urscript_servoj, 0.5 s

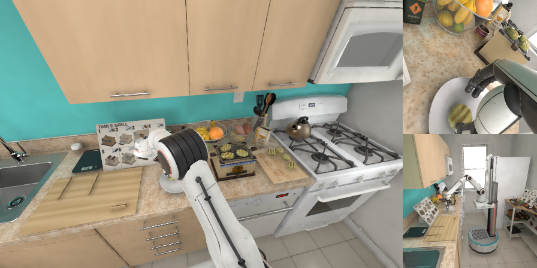R joints -23 39 88 -62 82 100, 652 108 40, -1 0 -100, 13 -99 0, 69, tips 21 21 176, 34 112 178, 9 111 178, -14 57 93, -30 55 84. Torso joints 587. Base. Camera 27 133 760, 78 -23 -58, -29 -96 0
servoj([-0.4021, 0.6748, 1.5426, -1.0739, 1.4398, 1.7510])
rq_move(126)
set_thumb([0.021, 0.021, 0.176])
set_index([0.034, 0.112, 0.178])
set_middle([0.009, 0.111, 0.178])
set_ring([-0.014, 0.057, 0.093])
set_little([-0.030, 0.055, 0.084])
set_torso([0.587])
set_base([0.000, 0.000, 0.0000])

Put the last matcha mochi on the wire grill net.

servoj([-0.4304, 0.6034, 1.6571, -1.1063, 1.2620, 1.7072])
rq_move(127)
set_thumb([0.021, 0.022, 0.176])
set_index([0.034, 0.111, 0.178])
set_base([0.000, 0.000, -0.0001])
